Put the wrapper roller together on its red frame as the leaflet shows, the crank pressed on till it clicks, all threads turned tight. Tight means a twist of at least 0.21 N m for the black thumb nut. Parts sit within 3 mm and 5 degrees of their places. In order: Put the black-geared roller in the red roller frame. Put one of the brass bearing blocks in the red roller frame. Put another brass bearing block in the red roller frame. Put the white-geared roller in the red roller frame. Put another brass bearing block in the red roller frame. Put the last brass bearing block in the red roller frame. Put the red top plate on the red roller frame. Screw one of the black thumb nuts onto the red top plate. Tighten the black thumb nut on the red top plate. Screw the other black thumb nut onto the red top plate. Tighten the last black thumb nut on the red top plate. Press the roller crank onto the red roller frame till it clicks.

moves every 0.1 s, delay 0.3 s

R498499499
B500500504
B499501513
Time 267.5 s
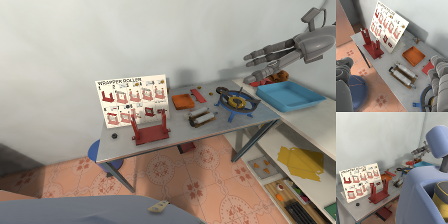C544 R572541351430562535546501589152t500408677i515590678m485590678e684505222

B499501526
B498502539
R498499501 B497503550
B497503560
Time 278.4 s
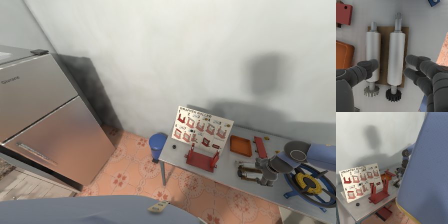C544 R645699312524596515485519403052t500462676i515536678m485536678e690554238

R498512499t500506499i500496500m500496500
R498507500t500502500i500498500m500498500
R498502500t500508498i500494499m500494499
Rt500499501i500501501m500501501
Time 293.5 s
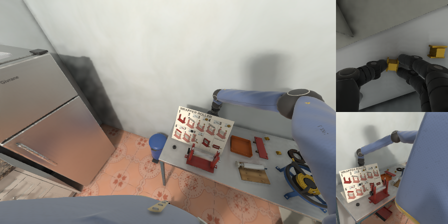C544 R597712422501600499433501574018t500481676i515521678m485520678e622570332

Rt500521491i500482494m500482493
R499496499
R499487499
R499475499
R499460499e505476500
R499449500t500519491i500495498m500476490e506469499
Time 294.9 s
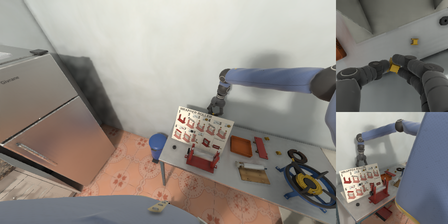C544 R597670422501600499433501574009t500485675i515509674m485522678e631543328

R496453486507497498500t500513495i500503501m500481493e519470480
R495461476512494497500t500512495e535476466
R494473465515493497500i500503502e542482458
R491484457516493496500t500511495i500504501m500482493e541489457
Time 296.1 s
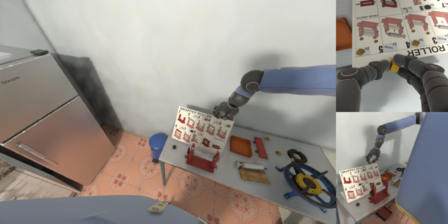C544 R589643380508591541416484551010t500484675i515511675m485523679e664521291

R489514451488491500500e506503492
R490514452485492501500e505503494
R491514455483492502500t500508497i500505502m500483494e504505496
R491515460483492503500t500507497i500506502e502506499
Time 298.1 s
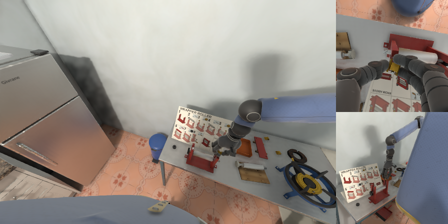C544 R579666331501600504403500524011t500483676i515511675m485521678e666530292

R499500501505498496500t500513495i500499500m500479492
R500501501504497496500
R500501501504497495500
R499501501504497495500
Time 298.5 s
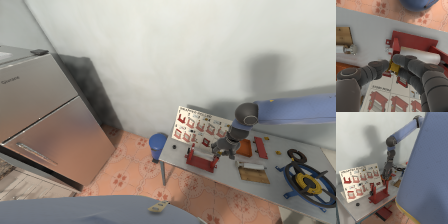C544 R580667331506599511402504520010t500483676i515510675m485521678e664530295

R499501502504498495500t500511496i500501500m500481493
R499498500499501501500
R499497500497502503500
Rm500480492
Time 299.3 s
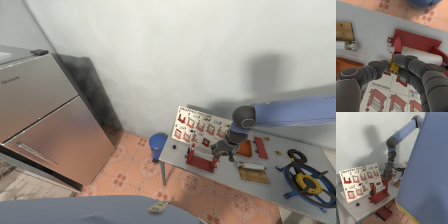C544 R579667331509599514402507517011t500483676i515511675m485521678e662530297

R500498502503499497500
R499499502504498496500
R499500502503497495500t500510496i500498499
R499502502503498495500
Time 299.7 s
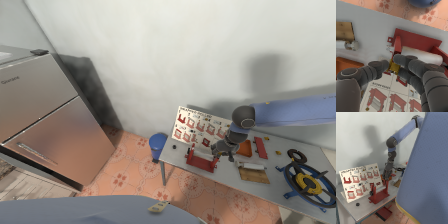C544 R580667331511598515402508517011t500483676i515511675m485521678e661530299

R499499500500501501500
hold
hold
hold
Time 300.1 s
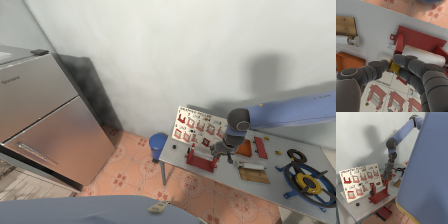C544 R580668331515597519402513514010t500483676i515511675m485521678e658530303

R498498500
hold
R498498500500500499500
R498499501501499498500
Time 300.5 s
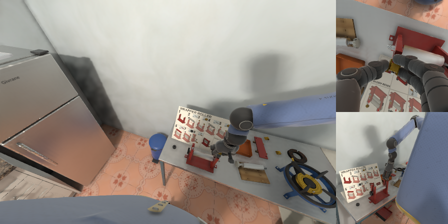C544 R580667331513598517402510515010t500483676i515511675m485521678e660530300

R498500502502498496500
R498501501503497495500
R498503501503498495500t500511496m500479492
R499504501502498495500
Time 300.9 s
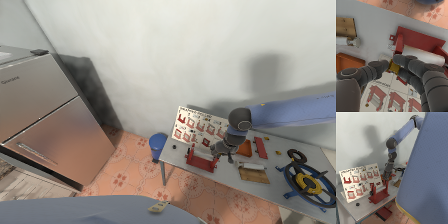C544 R579668331515597518402512514010t500483676i515510675m485521678e659530302

R499504501502498495500
R500504501
R499498499500500500500
R500498500500500500500
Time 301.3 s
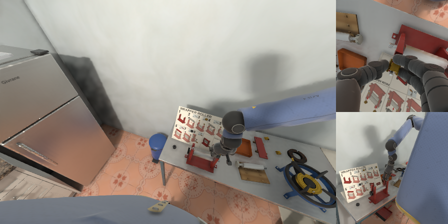C544 R579669331520595522402518511010t500483676i515510674m485521678e653530308

hold
hold
hold
hold
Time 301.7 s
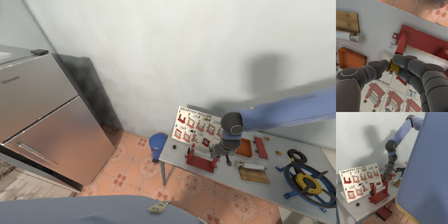C544 R579669331521595522402519510010t500483676i515510674m485521678e652531309

R504490500500501500500
R509483497499501501500e516486479
R520491491496502504500e529486463
R530504485493504507500t500509496i500501501m500481493e545499445
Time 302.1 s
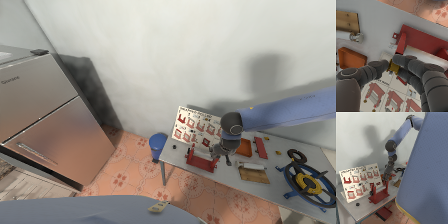C544 R579669331521595522402519510010t500483676i515510674m485521678e652531310

R535513482491504509500t500508496i500501501m500482493e550513436
R537521481490505510500t500508497i500502501m500483494e545521436
R535527483489505510500t500508497m500484494e537525443
R530533485489505510500m500481493e529527453
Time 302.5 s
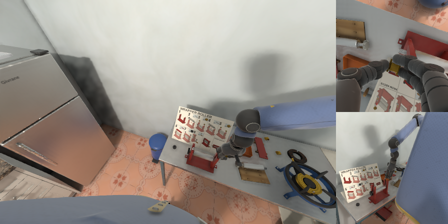C544 R590668326515598514402513513010t500483676i515510675m485522678e663527295

R524538488489505510500e519527468
R520543491489504510500e510530483
R515546494488504509500m500483494e504531497
R510547497488505509500e500533506
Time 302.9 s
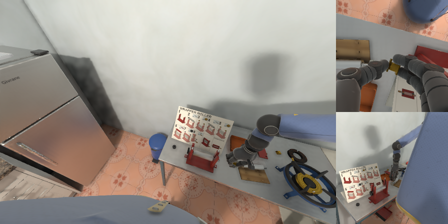C544 R604682319500600497402500519011t500483676i515511675m485521678e678536273

R505543499490504508500m500485494e497536508
R502532500494503505500e499535501
R500518499497502502500e500525498
R499507498499501501500e501513497
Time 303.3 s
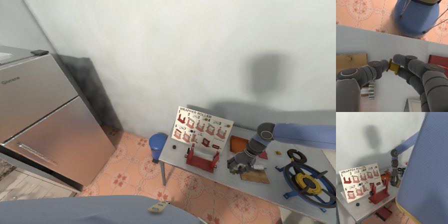C544 R610703316485596479404490526011t500482676i515511675m485521678e680550271

Re501504497
hold
hold
R498500500
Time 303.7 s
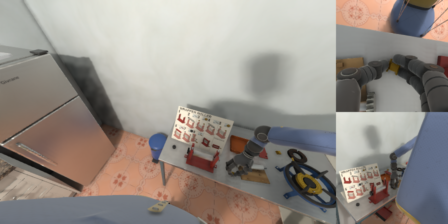C544 R610710316480595475405488529011t500482676i515511675m485521678e679560272

R499501500e501509497
R499503500e501513496
R499503499t500508497i500502501m500484494e502514493
R499501500e501509496
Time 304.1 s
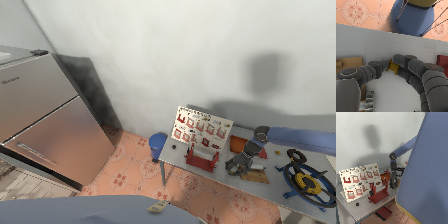C544 R610711316480595475405488529011t500482676i515511675m485521678e679561272

R498502498e500505499
R498501500e500503499
R499498500e500500500
hold
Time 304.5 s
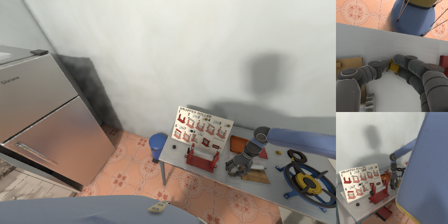C544 R610712316480595475405488529011t500482676i515511675m485521678e680565270

hold
hold
hold
hold
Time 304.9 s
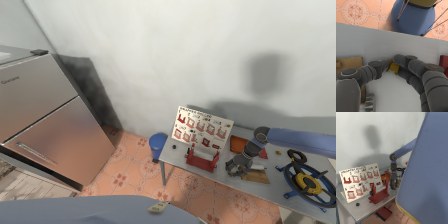C544 R610712316480595475405488529011t500482676i515511675m485521678e680565270

R498499499t500505498i500501500m500488496
Rt500502499m500496499
R498498499t500499500m500501500
R497498498t500498500i500503500m500502500
R497497496t500499500i500501501m500500499
R497496496t500499500i500502501m500501500
R497496497t500497500i500504501m500504500
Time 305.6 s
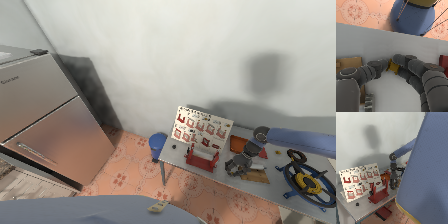C544 R610712316480595475405488529013t500481676i515511675m485522679e680565270

R497494497t500489500i500512501m500509500
R497491497500501499500t500490500i500513502m500507500
R497487498502504497500t500494500i500511502m500502500
R498485499505507494500
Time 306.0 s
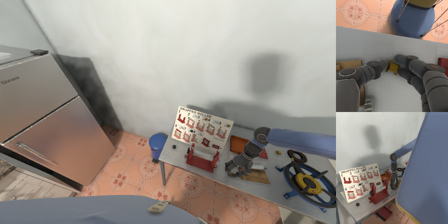C544 R609711315480595475405488529017t500479676i515513676m485524678e680565269

R499484499507510492500i500503501
R498485500508512491500i500502500
R498488502508513490500
R498491503508513490500
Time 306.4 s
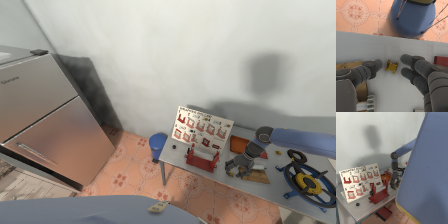C544 R609707314483596479406491534035t500470677i515526678m485529678e682562265

R498494504507511491500
R499496503506508493500
R499497501503505496500
R499498500501502498500
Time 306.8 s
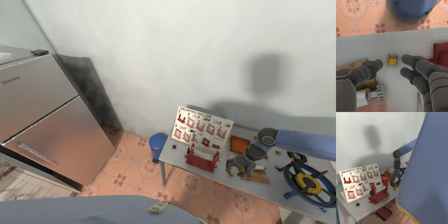C544 R609702316496600495415500553035t500471677i515528678m485529678e683561262

hold
hold
hold
hold
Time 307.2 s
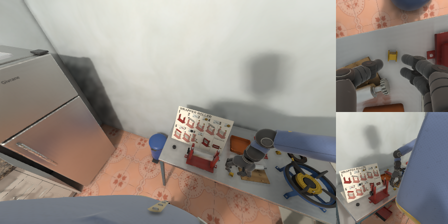C544 R609701317502600499419502558035t500471677i515528678m485529678e683561263

R499499499
hold
R499499499
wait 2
R498505498e500501500
R497513497500499500500
R497518498
R498520498t500502500i500498500m500497500
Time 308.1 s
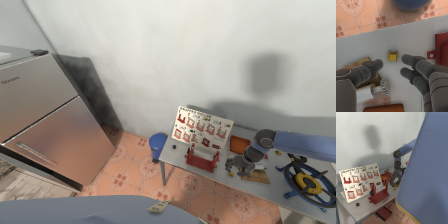C544 R609702316502600499419502558035t500471677i515528678m485529678e683561263

R498516498t500506498i500496499m500495498
R499510499t500502500i500498500m500497500
Rt500506498i500495499m500494498
R498500499t500498501i500501501m500501501
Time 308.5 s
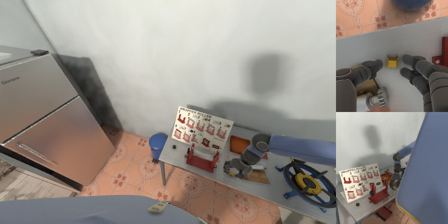C544 R608711316502600499418502557032t500472676i515527678m485526678e682567265

Rt500502501i500497501m500497501
Rt500502501i500497501m500497501
Ri500495500m500495500
Rt500505500i500494500m500494500
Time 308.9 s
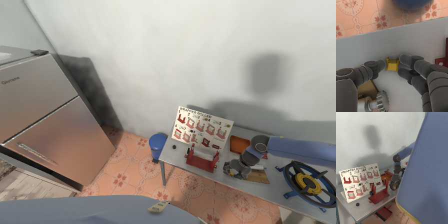C544 R608712316502600499418502557028t500474676i515525678m485524678e682568265

Rt500505499i500496499m500496499
Rt500517493i500487495m500487495
R499499500t500528486i500478490m500478490
Rt500530485i500477490m500477490
Rt500531485i500475490m500475490
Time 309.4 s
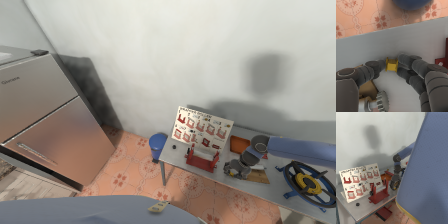C544 R608712316502600499418502557021t500477677i515521679m485520679e682568265

Ri500475489m500475489
Rt500531485
hold
hold
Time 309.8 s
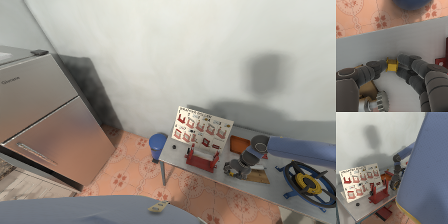C544 R608712316502600499418502557017t500480676i515520678m485519678e682568265

R499487499500499500500
R499473499e505483493
R498459500500496501500e506473491
R496449501500494501500
R493445503500493501500
R489446505500493501500e501470496
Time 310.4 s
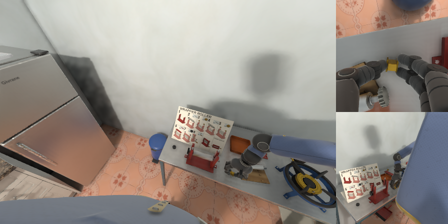C544 R608707316501600499418501556017t500480676i515520678m485519678e682564264

R482449509500493501500e497472506
R476453512499493501500e494474514
R468459517499493501500e489478525
R462466520500493501500e485481532
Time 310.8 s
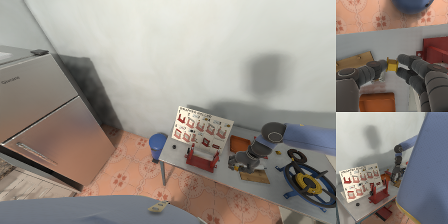C544 R605681318499600501412499547017t500480676i515520678m485519678e684547262

R457473522500493501500e481485538
R457480522500493501500e479489539
R467495516500494501500e484499529
R479506510501496501500e493506515
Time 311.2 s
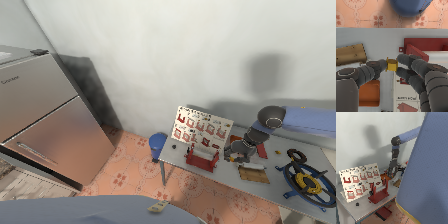C544 R593667324498600501408498538017t500480676i515520678m485519678e679540272

R491507504
hold
hold
R498498499
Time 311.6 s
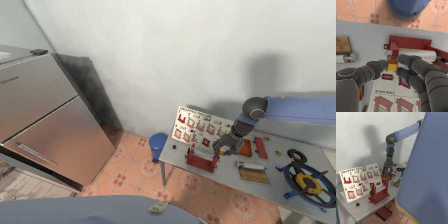C544 R580664331497600501405497530017t500480676i515520678m485519678e671538286

hold
hold
R498500500
R498502500499500500500
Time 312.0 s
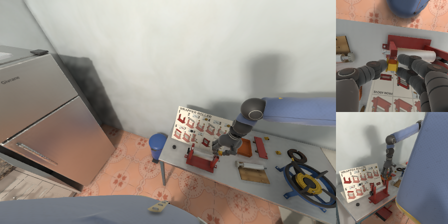C544 R579665332496600501405496530017t500480676i515520678m485519678e671539287

R498504500
R497504501
R497504501
R498503500499500500500
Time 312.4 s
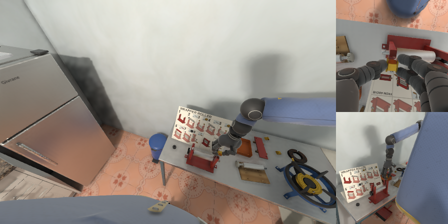C544 R579666332496600500405496530017t500480676i515520678m485519678e670540288

R498504499
R498504499
R498504499
R499504500
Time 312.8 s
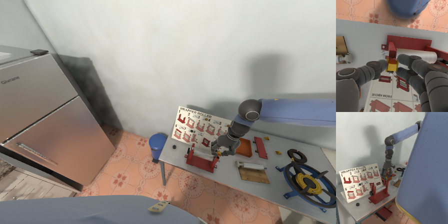C544 R578668332496600499405496530017t500480676i515520678m485519678e670542289

R499504499
R498504499
R498503499
hold
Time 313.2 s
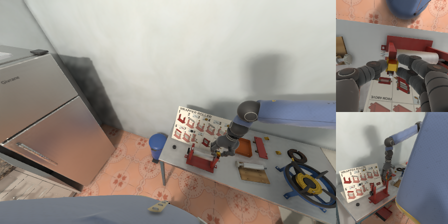C544 R578670332496600499405496530017t500480676i515520678m485519678e670543289

hold
hold
R498504499
R499511499
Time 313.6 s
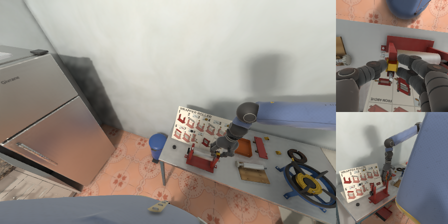C544 R578672332496600499405496530017t500480676i515520678m485519678e669544289

R499516500
R499518499e501512499
R499518499e501511500
R498516499
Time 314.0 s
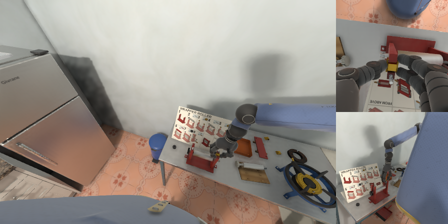C544 R578676332496600499405496530017t500480676i515520678m485519678e670546289

R498510499
R499507499t500523490i500480492m500480492
Rt500508497i500493498m500493498
R499502499500500500500t500499500i500501500m500501501
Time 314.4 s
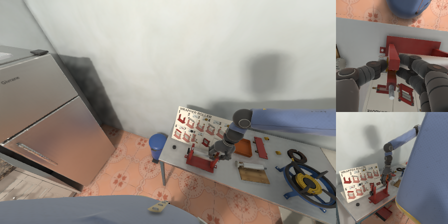C544 R578684332496600499405497530017t500480676i515520678m485519677e669552291

Rt500498500i500502500m500503501
Rt500498500i500504500m500505501
Rt500497500i500505500m500506501
Rt500495500i500505500m500509501
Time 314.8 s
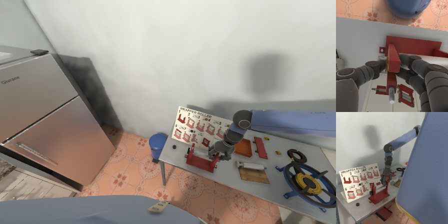C544 R579684333496600500405496530021t500477676i515521678m485519677e669552290

Rm500510501
Rt500498500m500510502
Ri500502500m500510502
Rm500510503
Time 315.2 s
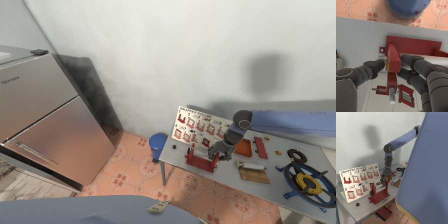C544 R579684332496600500405496530028t500473676i515525678m485521676e669552290

Ri500502500
Rm500509503
Ri500500501m500509503
hold
R498500498i500499500m500509503
R498496498m500509503
R498490498
R498481499m500505502
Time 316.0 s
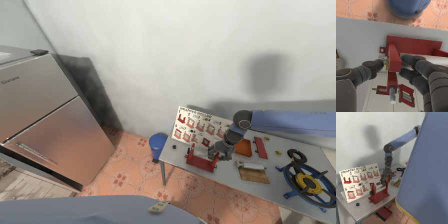C544 R579684333496600500405496530033t500472676i515528678m485526677e669552290

R499472500t500499500i500501500m500497499
R500464500503502499500m500494498e505477490
R503460499507505498500e509474483
R513463500510508497500i500501500m500496499e514476474
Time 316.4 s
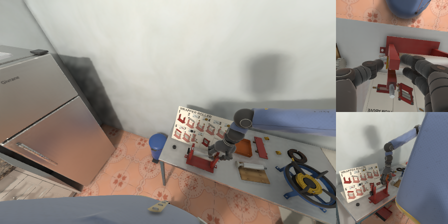C544 R578680332496600499405496530037t500472676i515527678m485535680e669550290

R524469502512510496500e518484466
R534481504513511495500e521494460
R540492505513511495500e521503458
R544500506513511495500e521509456
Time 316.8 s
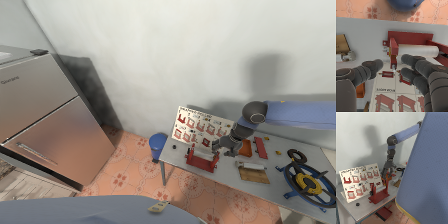C544 R582665332498600509407495536035t500471676i515528678m485529678e673539283

R545506505513511495500e519514457
R545510505513512495500e518519456
R546510506512512495500e516521458
R547511506510512496500e514519459
